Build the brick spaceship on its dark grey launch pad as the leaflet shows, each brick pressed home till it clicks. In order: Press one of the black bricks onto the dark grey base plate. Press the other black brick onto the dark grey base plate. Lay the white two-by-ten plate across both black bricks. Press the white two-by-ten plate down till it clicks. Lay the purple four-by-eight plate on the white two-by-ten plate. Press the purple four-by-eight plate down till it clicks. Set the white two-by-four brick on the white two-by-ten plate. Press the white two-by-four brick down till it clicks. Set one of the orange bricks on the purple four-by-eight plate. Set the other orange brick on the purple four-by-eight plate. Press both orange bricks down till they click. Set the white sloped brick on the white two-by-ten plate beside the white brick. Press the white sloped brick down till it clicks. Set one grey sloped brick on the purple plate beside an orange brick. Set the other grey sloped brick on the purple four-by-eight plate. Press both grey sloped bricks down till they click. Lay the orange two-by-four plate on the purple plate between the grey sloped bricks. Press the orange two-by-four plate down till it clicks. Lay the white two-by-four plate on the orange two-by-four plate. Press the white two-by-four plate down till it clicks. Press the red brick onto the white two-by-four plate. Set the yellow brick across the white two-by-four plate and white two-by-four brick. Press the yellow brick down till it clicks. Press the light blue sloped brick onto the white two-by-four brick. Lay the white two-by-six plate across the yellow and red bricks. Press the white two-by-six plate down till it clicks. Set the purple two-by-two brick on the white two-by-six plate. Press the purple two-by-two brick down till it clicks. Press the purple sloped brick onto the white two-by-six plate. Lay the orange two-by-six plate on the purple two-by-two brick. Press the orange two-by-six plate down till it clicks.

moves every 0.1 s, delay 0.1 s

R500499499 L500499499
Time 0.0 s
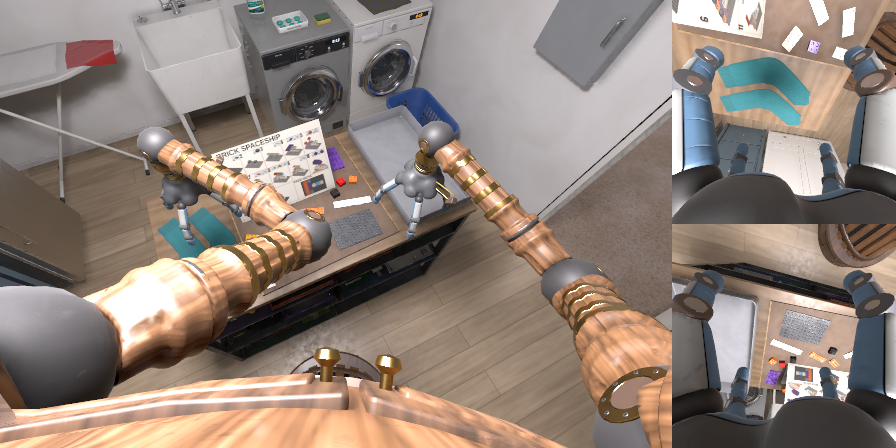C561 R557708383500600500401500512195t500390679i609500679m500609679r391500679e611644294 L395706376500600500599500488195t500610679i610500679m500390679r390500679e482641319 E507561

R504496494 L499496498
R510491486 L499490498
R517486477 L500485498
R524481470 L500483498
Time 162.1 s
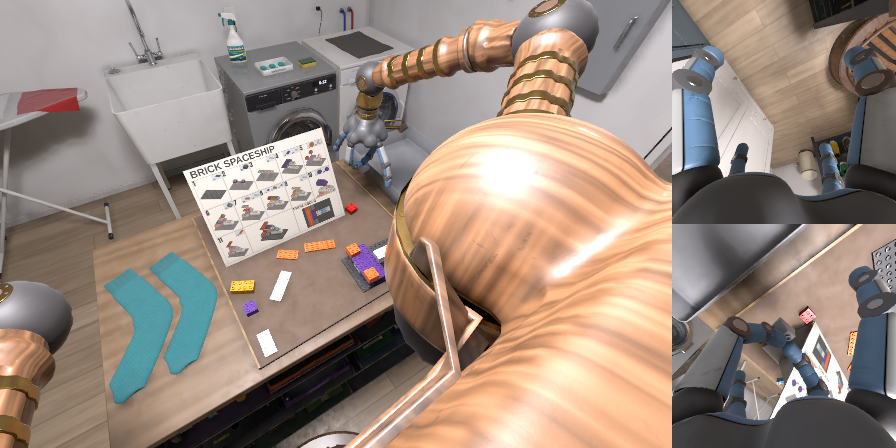C548 R520659449497600504425500433001t500490664i615500677m500510664r381500676e583539377 L321649223500600500565500576195t500610679i610500679m500390679r390500679e400591289 E450548

R512504446499505500500e519484483
R510505445499505500500e520490483
R508504446499505500500e525500482
R507505446499505500500
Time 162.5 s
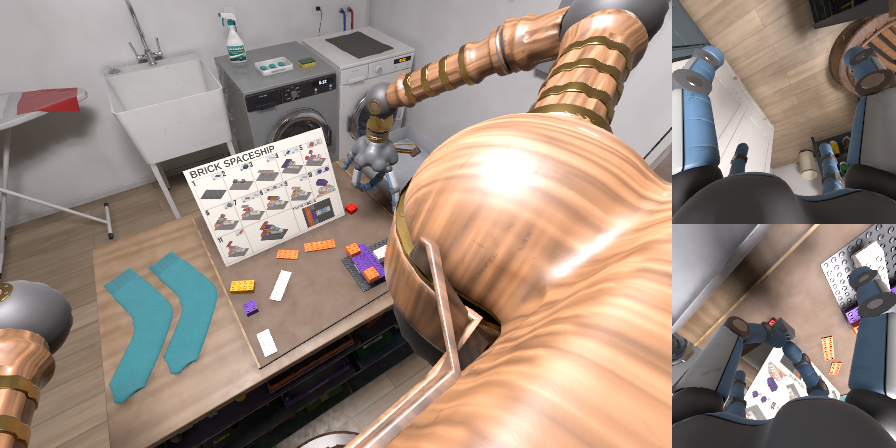C548 R525661426498600504420501440001t500490664i615500677m500510664r381500676e594533368 L321649223500600500565500576195t500610679i610500679m500390679r390500679e400591289 E450548

R506506446499504500500
R504506445499504500500
R503506445499504500500e510492488
R503506445499503500500e509493489
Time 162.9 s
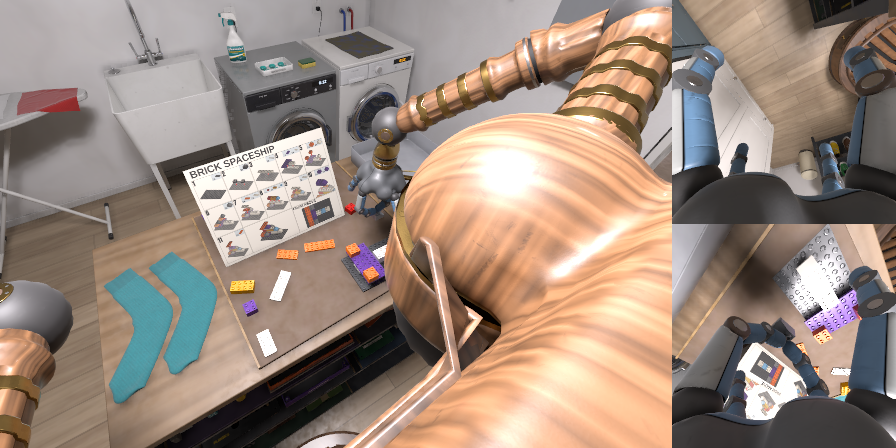C548 R527665402498600504416500445001t500490664i615500677m500510664r381500676e601529360 L321649224500600500565500576195t500610679i610500679m500390679r390500679e400591289 E450548

R503507444499503500500e509497490
R503507446500504500500e510501491
R503508448500504500500e510506493
R503514459
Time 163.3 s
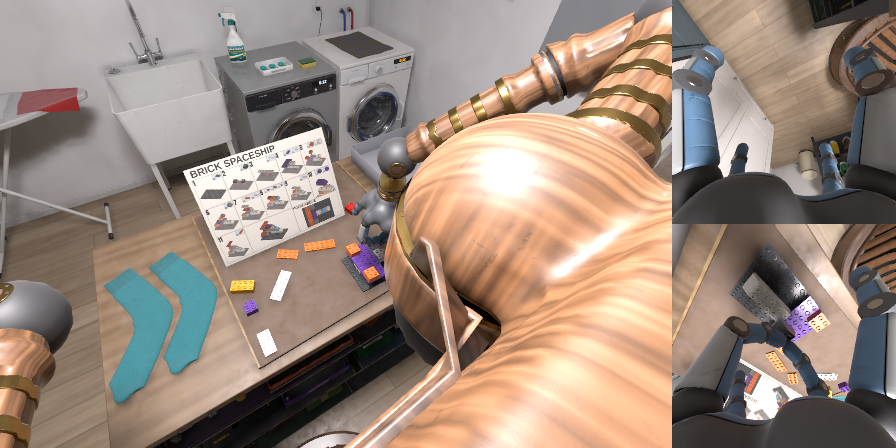C548 R528668378498600504413501450001t500490664i615500677m500510664r381500676e606529355 L321649224500600500565500576195t500610679i610500679m500390679r390500679e400591289 E450548

R502522474499501500500
R500526487499501500500e499524512
R500525495e493517515
R500516498
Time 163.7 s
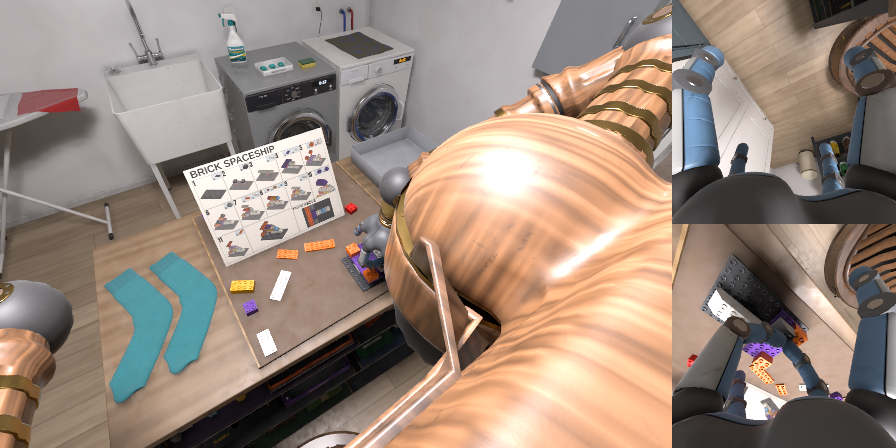C548 R528679372498600504413500451001t500490664i615500677m500510664r381500676e606538359 L321649224500600500565500576195t500610679i610500679m500390679r390500679e400591289 E450548

R500505498
hold
hold
R499500498500500502500
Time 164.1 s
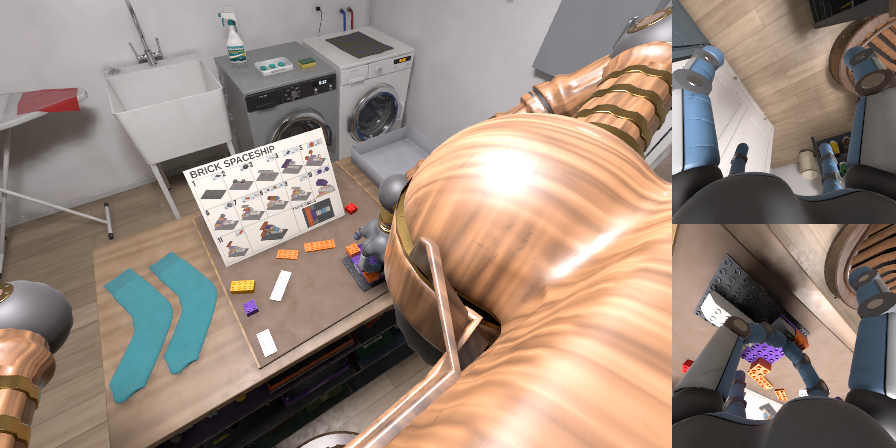C548 R529680371498600504413500451001t500490664i615500677m500510664r381500676e606539359 L321649224500600500565500576195t500610679i610500679m500390679r390500679e400591289 E450548

R497501499499500503500
R499501499
R500501499
R500502498
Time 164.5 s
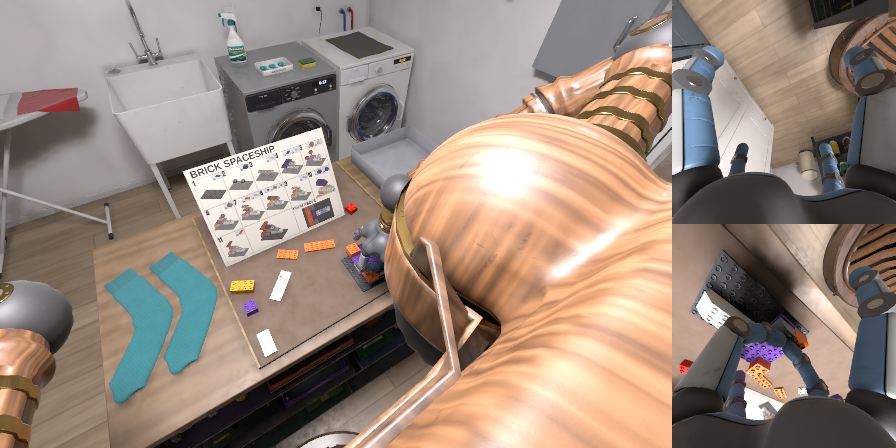C548 R528681371495600502413497451001t500490664i615500677m500510664r381500676e607540358 L321649224500600500565500576195t500610679i610500679m500390679r390500679e400591289 E450548

R499502498
R500501498
R500501499t500514489m500476478r501500500
hold
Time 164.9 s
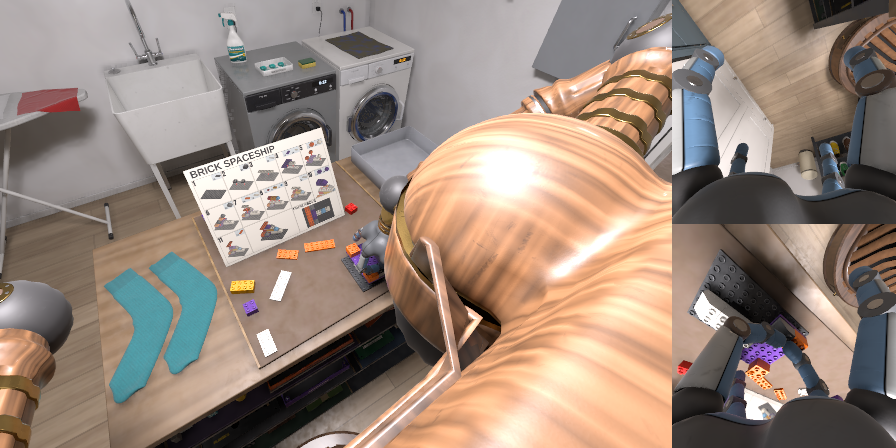C548 R528682371495600503413497451001t500490663i615500677m500511664r382500676e607541359 L321649224500600500565500576195t500610679i610500679m500390679r390500679e400591289 E450548

hold
R500499499t500510492m500481484r501500500
Rt500504497m500493495
R500498499t500499500m500501500r499500500
Rt500498500r499500500
Rt500497500m500503500
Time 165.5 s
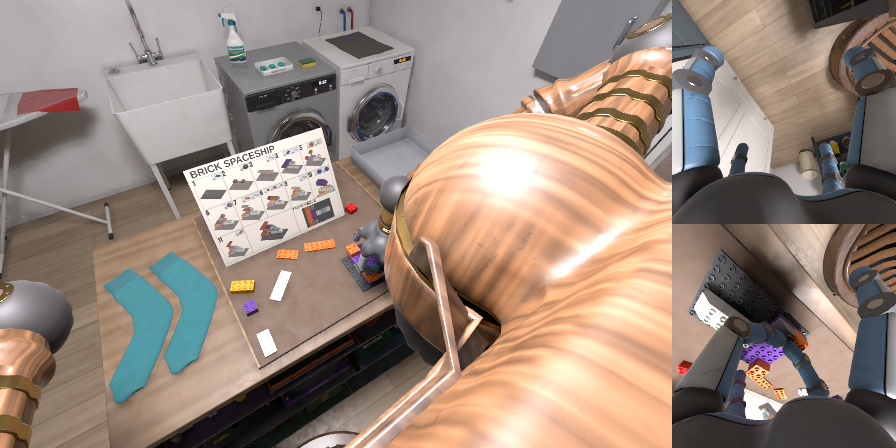C548 R528682371496600502413497451002t500489664i615500677m500511664r382500676e607541359 L321649224500600500565500576195t500610679i610500679m500390679r390500679e400591289 E450548

Rt500497500i504500498m500504500r497500498
Rt500495499i517500491m500506499r485500491
Ri521500489r483500490
Ri517500490r484500490
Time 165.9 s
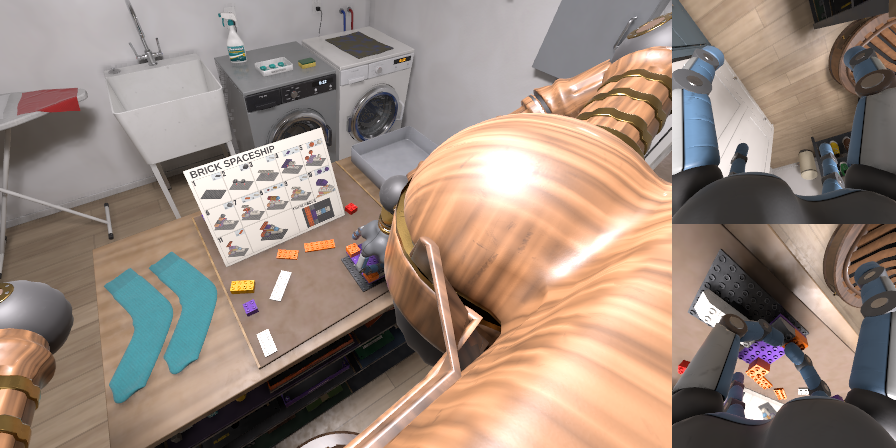C548 R528682371495600503413497451012t500484663i629500670m500516663r371500670e607541359 L321649224500600500565500576195t500610679i610500679m500390679r390500679e400591289 E450548

R500498499i514500489m500501500r486500490
R497491501500499500500i510500492r489500491
R492482505500497500500t500497500i508500493m500502499r492500494
R482475513500492500500t500492500m500508499
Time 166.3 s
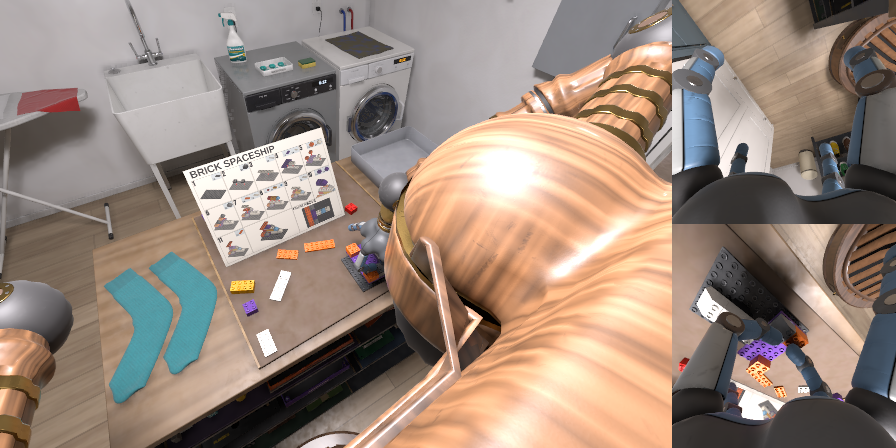C548 R526678373495600502414497449015t500483663i644500659m500517663r356500659e605537359 L321649224500600500565500576195t500610679i610500679m500390679r390500679e400591289 E450548

R472472520500488500500t500487500m500513500
R466471526501487500500i501500499e476486516
R465470527501486500500e483497513
R466470526500486500500e484497513
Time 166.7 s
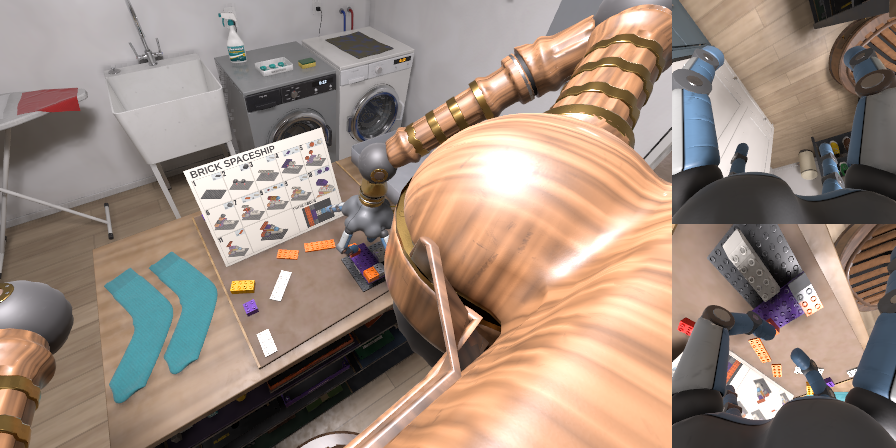C548 R512665384495600502425498433040t500470663i645500658m500529663r354500658e596530365 L321649224500600500565500576195t500610679i610500679m500390679r390500679e401591289 E450548

R467469526500486500500e488506513
R466469526500486500500e487507514
R466470526501486501500e479501515
R465470526501486501500e478499515
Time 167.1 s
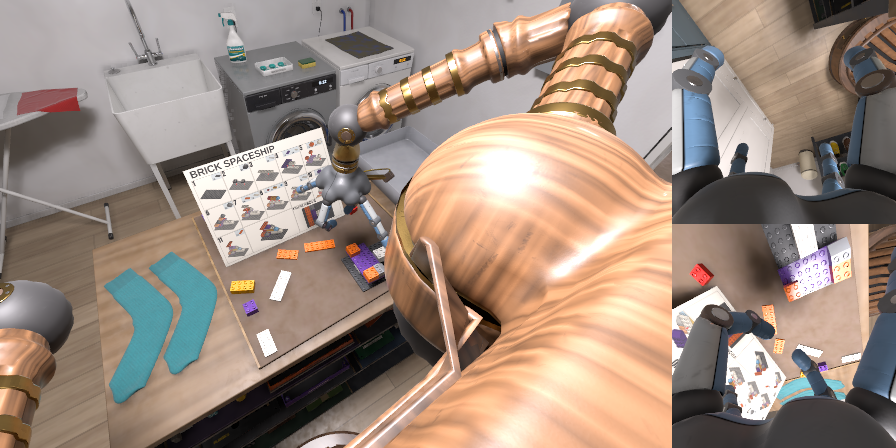C548 R497652396495600501442498419041t500470663i645500657m500530663r354500658e588530371 L321649224500600500565500576195t500610679i610500679m500390679r390500679e400591289 E450548

R465469526501486500500e482514517
R466469526501486500500
R467470526501486500500
R466470526501486500500
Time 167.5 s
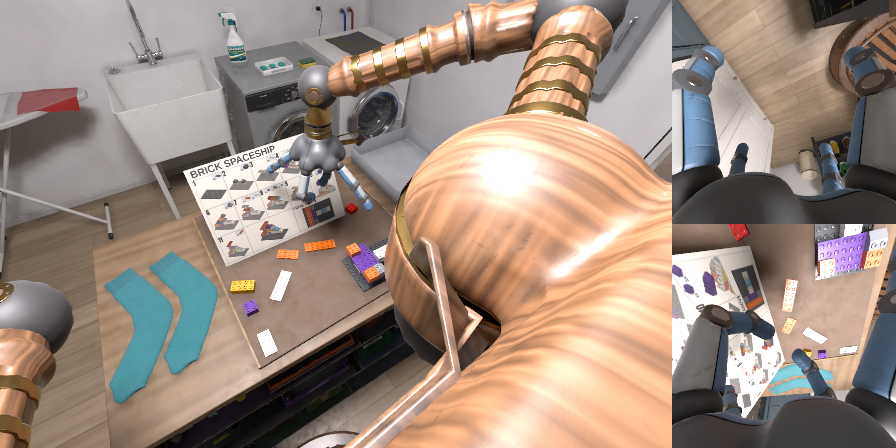C548 R482639408495600500461498408041t500470663i645500657m500530663r354500658e579533377 L322649224500600500565500576195t500610679i610500679m500390679r390500679e401591289 E450548

R465470526501487501500e467500516
R465471527501487501500e466499515
R465472528501487500500e464502515
R465476529501487500500e460505516
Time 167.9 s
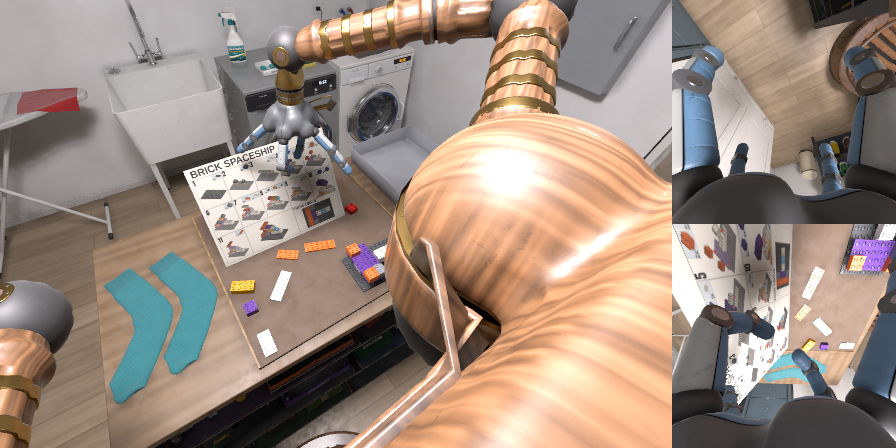C548 R466626421495600499481498402041t500470663i645500657m500530663r354500658e565532384 L322649223500600500565500576195t500610679i610500679m500390679r390500679e401591289 E450548

R463479530501488501500e459507515
R462483532501489501500e455510515
R462488533501489501500e452512514
R462491533502489500500e449514512
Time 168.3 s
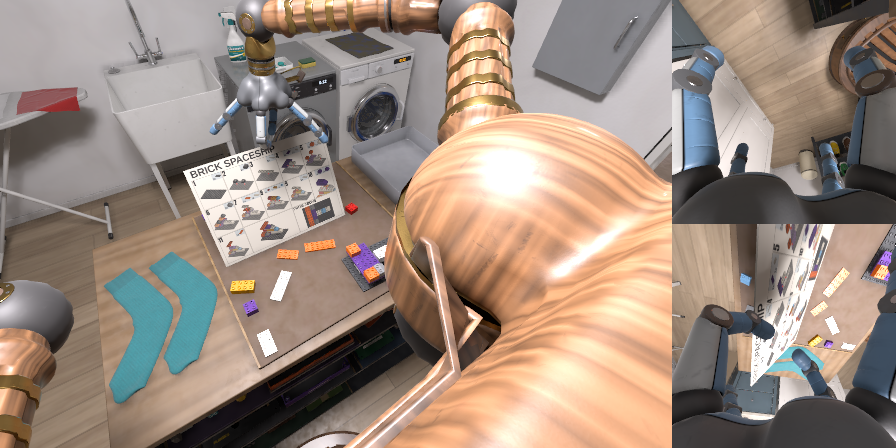C548 R449619435494600498500498400041t500470663i645500657m500530663r354500658e547536390 L322649223500600500565500576195t500610679i610500679m500390679r390500679e401591289 E450548

R462495533502489500500e446516510
R461501533502490501500e444519508
R462509531502491501500e442522505
R466522526502493500500e444528502
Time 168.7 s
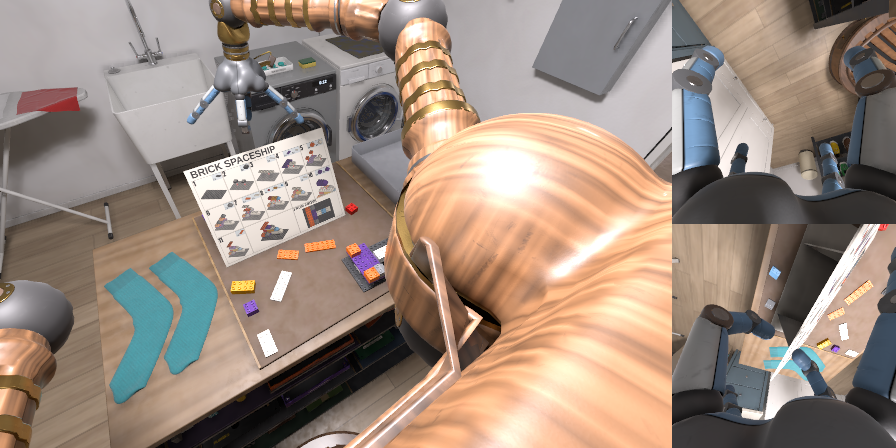C548 R432620450494600497516498401041t500470663i645500657m500530663r354500658e524544393 L322649223500600500565500576195t500610679i610500679m500390679r390500679e401591289 E450548

R469532522502494500500e447532499
R472539517502495501500e452534497
R476544512502496501500e455534495
R480547506502496500500
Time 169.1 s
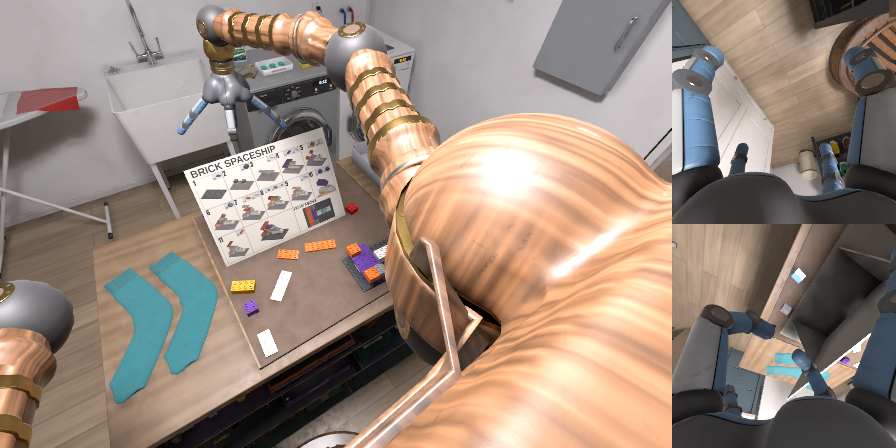C548 R420636459493600496525498403041t500470663i645500657m500530663r354500658e504557392 L322649223500600500565500576195t500610679i610500679m500390679r390500679e401591289 E450548

R483549500502495500500
R488551493502495501500
R491551487502496501500e489529496
R495549482502495501500e496525498
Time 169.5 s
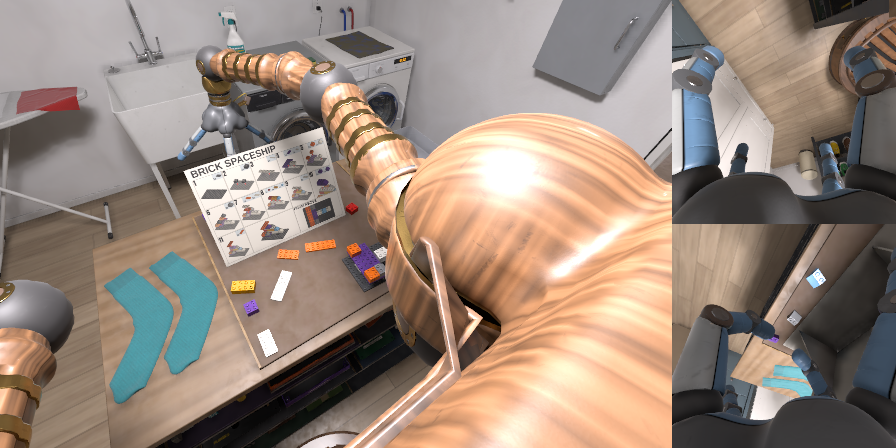C548 R413659457493600496532499405041t500470663i645500657m500530663r354500658e496570390 L322649223500600500565500576195t500610679i610500679m500390679r390500679e402591289 E450548

R496547478501495501500e498527498
R498546475501495500500e501526497
R499543474501496500500e500523498
R500533478500497501500e500519498
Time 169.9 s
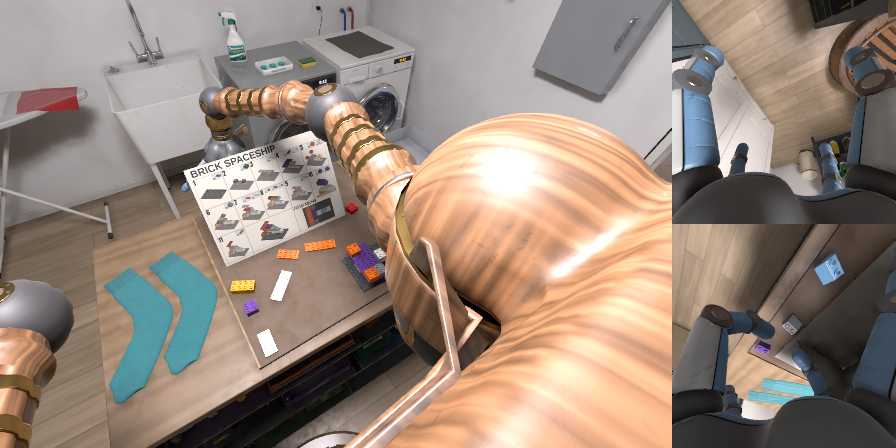C548 R412679447493600497539500408041t500470663i645500657m500530663r354500658e499580390 L322649223500600500565500576195t500610679i610500679m500390679r390500679e401591289 E450548

R500523483500497501500
R500510490
hold
hold
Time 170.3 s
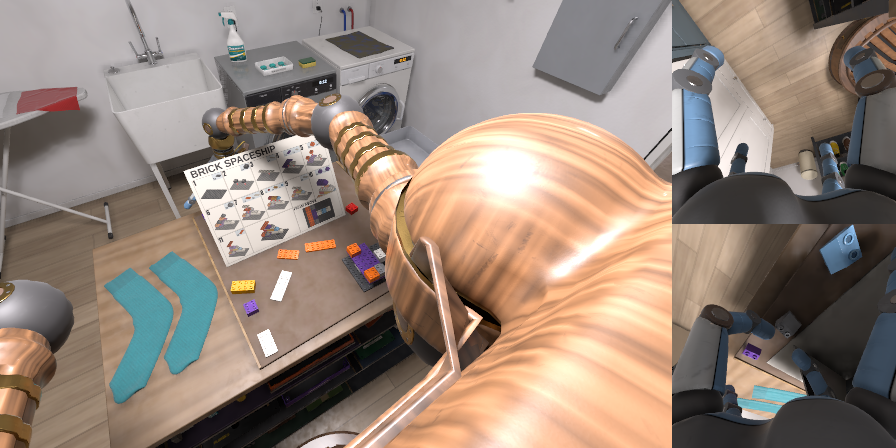C548 R411686443493600497542500409041t500470663i645500657m500530663r354500658e500583390 L322649223500600500565500576195t500610679i610500679m500390679r390500679e401591289 E450548

hold
R501507499
R501515498
R500517498
R500513499
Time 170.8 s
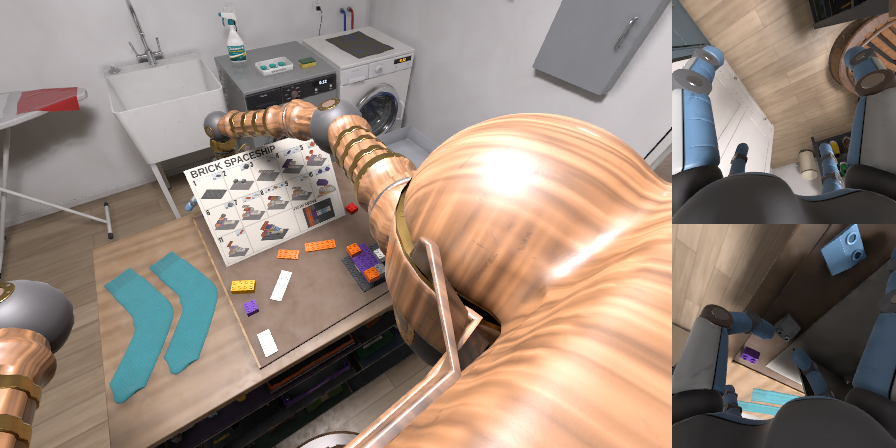C548 R412691443493600496542500409041t500470663i645500657m500530663r354500658e499587389 L322649223500600500565500576195t500610679i610500679m500390679r390500679e401591289 E450548

R501508498
hold
hold
Rt500503500m500497500
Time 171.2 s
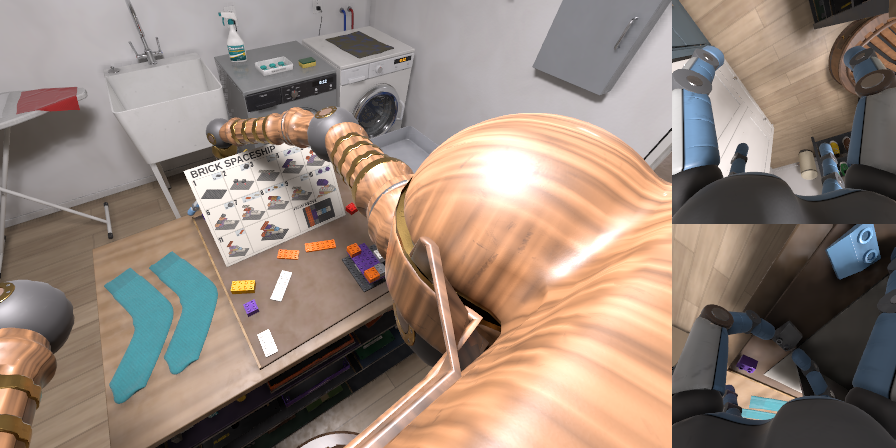C548 R412694443493600496542500409041t500470663i645500657m500530663r354500658e498588389 L322649223500600500565500576195t500610679i610500679m500390679r390500679e402591289 E450548

Rt500509500m500491500
Rt500512500m500488500
Rt500501500m500498499
Rt500502498i498500502m500495496r502500502
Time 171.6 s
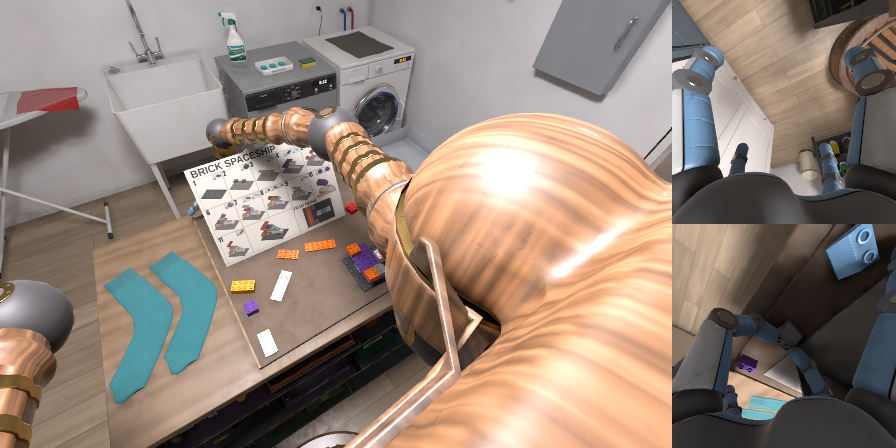C548 R412694443493600497542500409026t500478664i645500657m500523664r354500658e498588389 L322649223500600500565500576195t500610679i610500679m500390679r390500679e401591289 E450548

Ri496500504m500494496r504500504
Rt500505498i494500505m500493497r505500504
Ri492500506r505500505
Rt500505497i492500506m500492496r506500505
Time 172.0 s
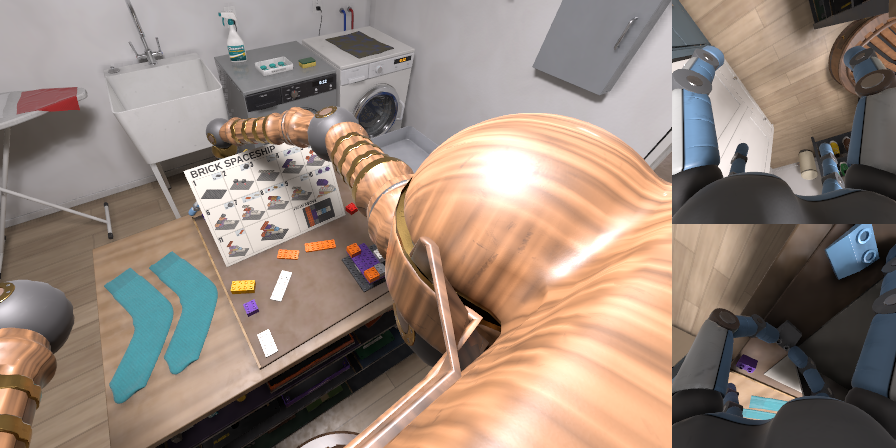C548 R412694443493600497542500409025t500477663i641500662m500522662r359500662e498588389 L322649223500600500565500576195t500610679i610500679m500390679r390500679e401591289 E450548

Rt500506496i492500506m500491495r507500505
Ri492500505m500491494r505500504
Rt500507496i492500505m500490494r503500502
Rt500507495i492500505m500489493r505500503
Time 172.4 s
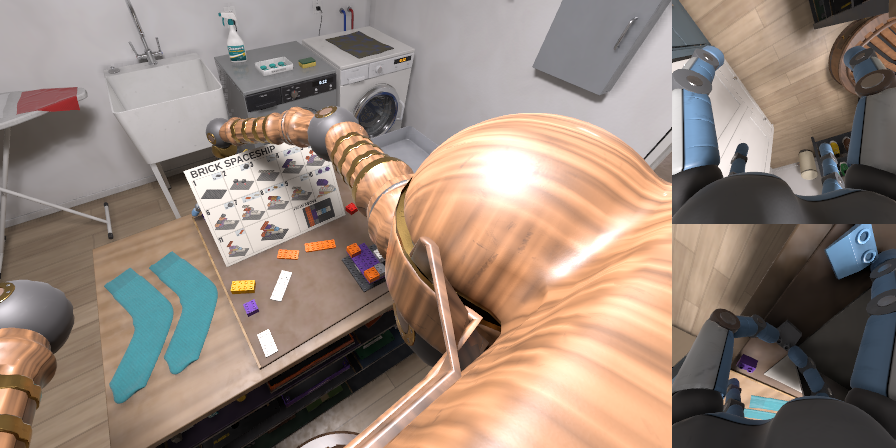C548 R412694443493600497542500409025t500478663i631500669m500522663r365500667e498588389 L322649223500600500565500576195t500610679i610500679m500390679r390500679e401591289 E450548

Rt500508495i493500504m500488493r504500503
R500495498i492500505m500488492r506500504
R500491498i491500505r506500503
R501488498t500508494i491500504r502500501
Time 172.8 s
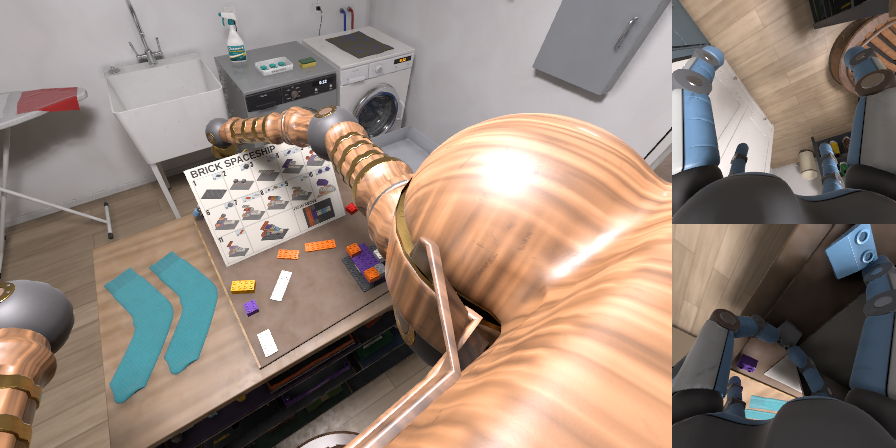C548 R411693443493600497542500409025t500478663i624500673m500522663r371500671e499587389 L322649223500600500565500576195t500610679i610500679m500390679r390500679e402591289 E450548

R501487498i494500503r503500502e496493500
R501490498r505500503
Ri498500501r504500502
hold
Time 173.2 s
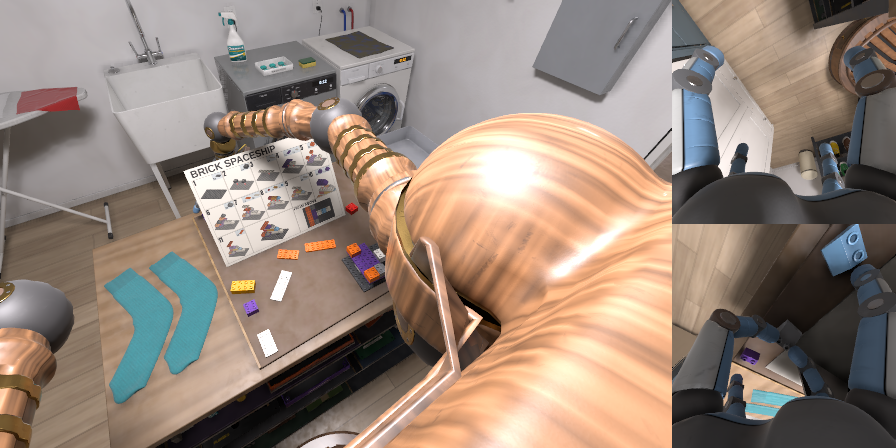C548 R412689443493600497542500409025t500478663i617500677m500522663r377500674e500584390 L322649223500600500565500576195t500610679i610500679m500390679r390500679e401591289 E450548

Rm500487492r501500500
R500497499r503500501
R500488501
R501478505r504500502
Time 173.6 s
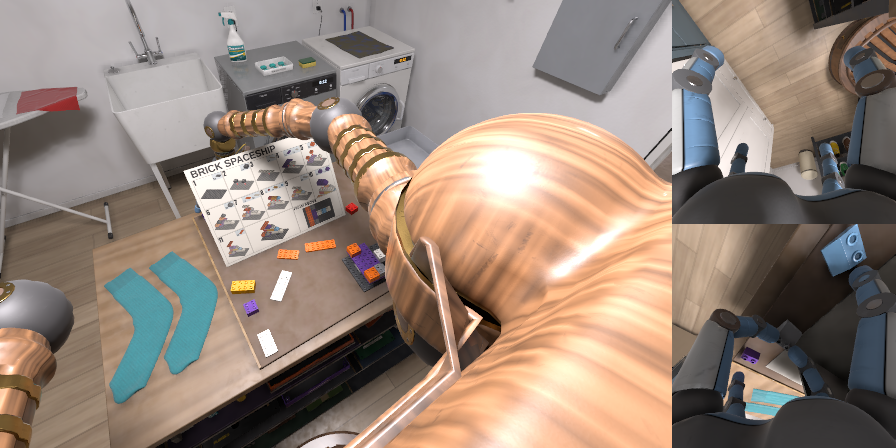C548 R412687444493600497542500409025t500478663i615500677m500522663r380500675e500583390 L322649223500600500565500576195t500610679i610500679m500390679r390500679e402591289 E450548

R502467513m500487491r504500502
R503459520500499500500
R505453523e483482498
R506452521e485479497
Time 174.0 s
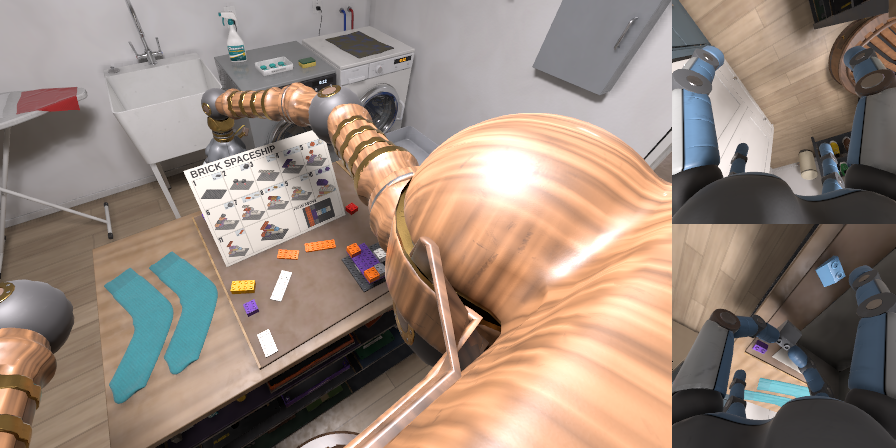C548 R413671452493600496543500409025t500478663i615500677m500522663r384500677e498576390 L322649223500600500565500576195t500610679i610500679m500390679r390500679e401591289 E450548

R509451519500499500500e487481498
R512450515e492482499
R515450510500499500500e501480501
R518450504e508477503
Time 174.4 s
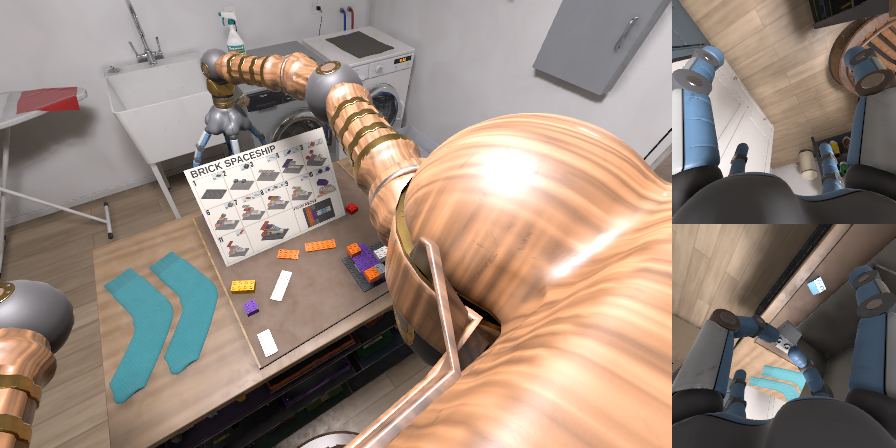C548 R418649460492600496544500410025t500478663i615500677m500522663r384500677e501565391 L322649223500600500565500576195t500610679i610500679m500390679r390500679e402591289 E450548

R523453496500499499500e520474503
R528456488e531474504
R532461482500499500500e539475504
R534464478500498500500e543476501
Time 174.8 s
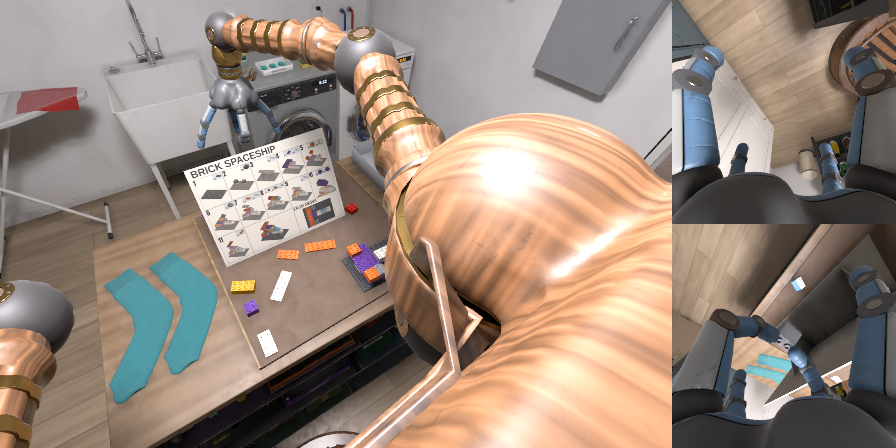C548 R429630456493600497545501411025t500478663i615500677m500522663r384500677e518552394 L322649223500600500565500576195t500610679i610500679m500390679r390500679e401591289 E450548

R536468475e542479499
R537473473e541482497
R539484470498499500500e544487495
R540495469e544492494
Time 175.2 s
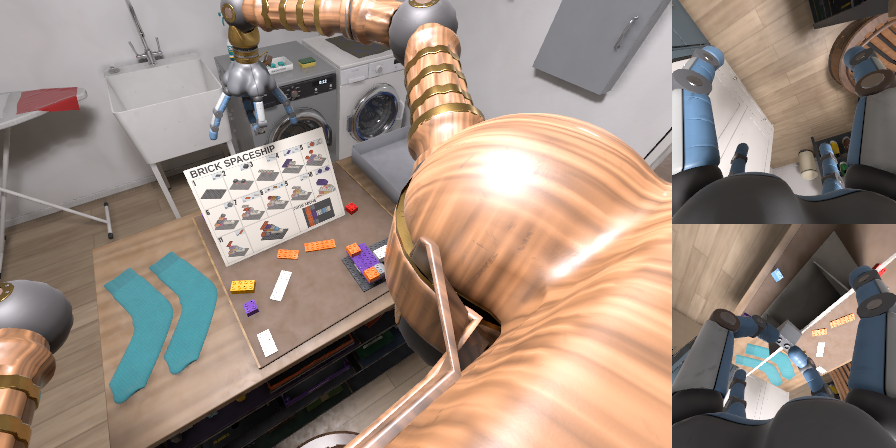C548 R446619445493600498547501412025t500478663i615500677m500522663r384500677e540542392 L322649223500600500565500576195t500610679i610500679m500390679r390500679e401591289 E450548

R540508469e542498493
R539518470e541504492
R538524471e538509492
R537526471e534510492
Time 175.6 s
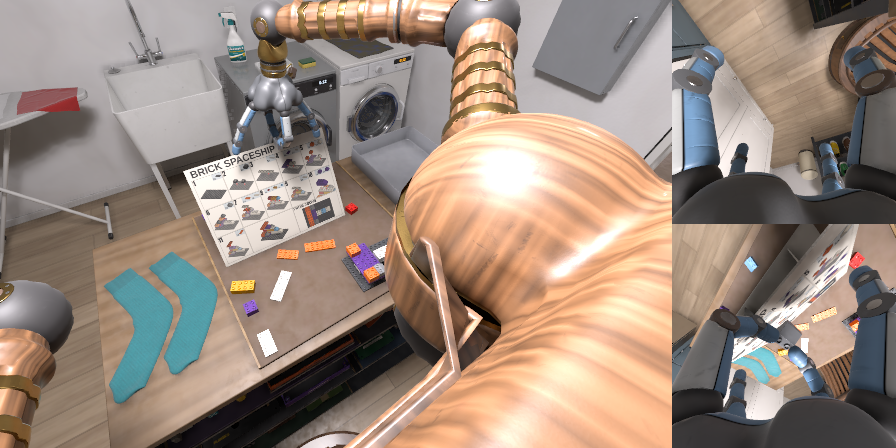C548 R463626433493600497547501412025t500478663i615500677m500522663r384500677e561541388 L322649223500600500565500576195t500610679i610500679m500390679r390500679e401591289 E450548

R536527471e534509490
R536526472499499499500e533510489
R536527472e531513489
R536528472e532513487
